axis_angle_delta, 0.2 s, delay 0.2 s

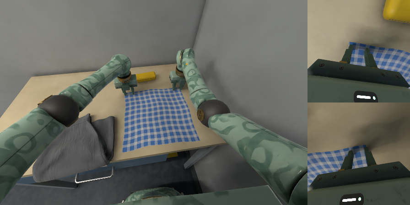R 652 -199 816, 9 1 -100, 5 -100 -1, 34. L 640 89 817, 11 0 -99, 5 -100 1, 34. Base. Head -6 52. Camera 161 -7 1317, 62 -6 -79, -10 -100 0

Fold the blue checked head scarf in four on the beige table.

right position: 0.1 0.0 -0.5
left position: 0.0 0.0 -0.6
base: 0.0 0.0 0.0
